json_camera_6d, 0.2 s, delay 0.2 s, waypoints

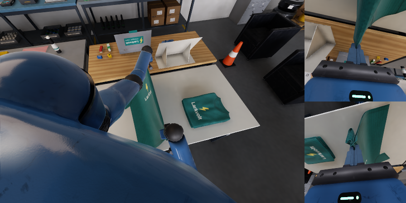R 83 190 705, -4 27 96, -97 20 -10, 4. L -57 -327 1005, -10 5 99, -97 21 -10, 4. Base. Head 32 60. Camera 953, 0 -50 -87
{"right": {"position": [0.083, 0.190, 0.705], "rotation": [0.222, 0.941, -0.257, -0.974, 0.203, -0.098], "gripper": 0.004}, "left": {"position": [-0.057, -0.327, 1.005], "rotation": [0.210, 0.977, -0.025, -0.973, 0.206, -0.104], "gripper": 0.004}, "base": [0.000, 0.000, 0.000], "head": [0.559, 1.046]}

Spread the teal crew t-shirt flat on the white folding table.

{"right": {"position": [0.086, 0.177, 0.701], "rotation": [0.228, 0.947, -0.228, -0.974, 0.217, -0.071], "gripper": 0.000}, "left": {"position": [-0.050, -0.340, 1.001], "rotation": [0.200, 0.980, -0.024, -0.974, 0.196, -0.117], "gripper": 0.000}, "base": [0.000, 0.000, 0.000], "head": [0.540, 1.048]}
